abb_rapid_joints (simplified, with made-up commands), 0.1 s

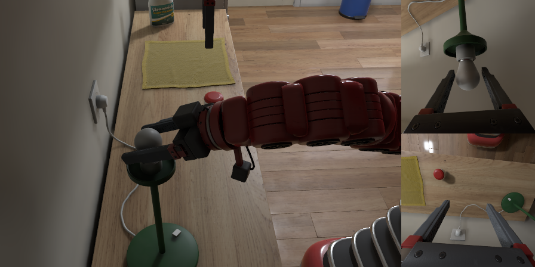R joints 50 35 -32 5 15 -39 20, 654 -169 369, 0 0 -100, 0 100 0, 80. L joints 35 12 -28 23 -9 -29 -44, 785 160 351, 80 -33 -50, 38 92 0, 58. Torso joints 801. Camera 710 606 785, -4 -73 -68, -100 5 0
T_ROB_R: MoveAbsJ [50.1,35.0,-31.8,5.1,15.1,-38.7,19.5], v10, fine, tool0;
T_ROB_R: g_MoveTo 80.0;
T_ROB_L: MoveAbsJ [34.7,12.0,-28.3,23.1,-9.5,-29.0,-43.8], v10, fine, tool0;
T_ROB_L: g_MoveTo 58.3;
Set_torso [800.6];

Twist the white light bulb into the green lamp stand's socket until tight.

T_ROB_R: MoveAbsJ [50.3,35.0,-31.9,5.1,15.0,-38.7,19.6], v10, fine, tool0;
T_ROB_L: MoveAbsJ [16.0,11.3,-26.3,25.2,-37.4,-24.6,-19.9], v800, fine, tool0;
